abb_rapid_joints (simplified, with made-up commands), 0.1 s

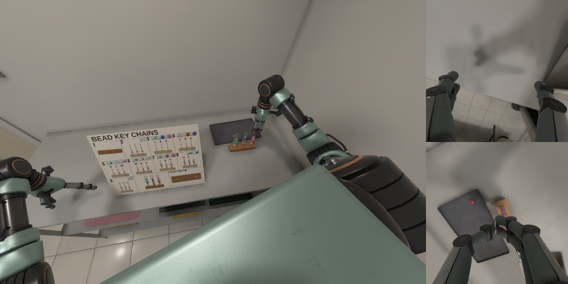R joints 13 46 104 49 -112 -134, 450 -436 943, 0 -1 -100, -82 57 -1, 0, tips 0 -5 145, 12 5 146, -12 5 146. L joints 24 28 83 27 -108 87, 523 420 875, 0 0 -100, 0 -100 0, 126, tips 0 75 145, 12 -74 147, -12 -74 147. Torso joints 734. Base. Camera 119 -32 1486, 52 -26 -81, -44 -90 0
T_ROB_R: MoveAbsJ [13.1,46.3,104.3,49.2,-112.4,-134.0], v10, fine, tool0;
T_ROB_R: g_MoveTo 0.0;
T_ROB_R: Set_thumb [0.0,-4.6,145.1];
T_ROB_R: Set_index [11.5,4.9,146.2];
T_ROB_R: Set_middle [-11.5,5.5,146.5];
T_ROB_L: MoveAbsJ [24.3,28.0,83.0,26.7,-108.1,86.5], v10, fine, tool0;
T_ROB_L: g_MoveTo 126.1;
T_ROB_L: Set_thumb [0.0,75.1,145.4];
T_ROB_L: Set_index [11.5,-74.1,146.5];
T_ROB_L: Set_middle [-11.5,-74.1,146.5];
Set_torso [734.2];
Set_base [0.0,0.0,0.0];

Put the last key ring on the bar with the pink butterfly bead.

T_ROB_R: MoveAbsJ [8.9,48.9,109.2,52.5,-110.9,-140.2], v200, fine, tool0;
T_ROB_R: Set_thumb [0.0,3.3,141.2];
T_ROB_R: Set_index [11.5,-1.8,143.4];
T_ROB_R: Set_middle [-11.5,-0.5,144.1];
T_ROB_L: MoveAbsJ [24.4,27.9,82.9,26.6,-108.1,86.5], v10, fine, tool0;
Set_base [0.0,-0.2,0.0];
